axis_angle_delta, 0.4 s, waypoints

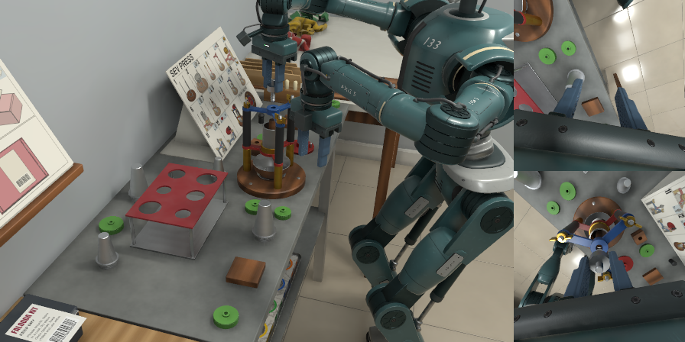R 477 -15 281, 0 0 -100, 64 -77 0, 29. L 410 234 222, 0 0 -100, -57 82 0, 50. Base. Camera 598 1271 828, -5 -85 -53, -100 6 1

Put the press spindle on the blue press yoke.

right position: -0.2 -0.1 -1.8; rotation: 0.99 0.12 -0.01 0.5; gripper: 2.1
left position: 0.0 0.0 0.0
base: 0.0 0.0 0.0
